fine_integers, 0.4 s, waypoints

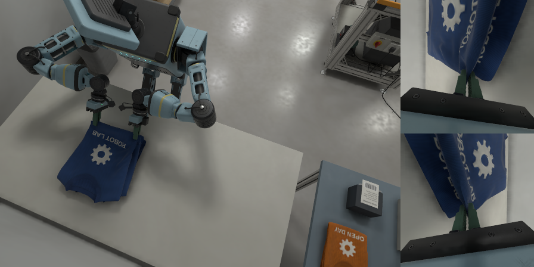R 481 -108 93, 67 -1 -74, 74 0 67, 7. L 481 110 92, 66 0 -75, -75 0 -66, 7. Base. Camera 843 524 1159, -41 -10 -91, -32 95 4
48064,-10774,9332,17958,17851,6739,658,48053,10959,9189,-18016,17935,-6823,675,0,0,0

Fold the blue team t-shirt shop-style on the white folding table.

49724,-10777,14331,17977,17849,6727,586,49708,10925,14206,-18030,17952,-6811,646,-1,-1,0
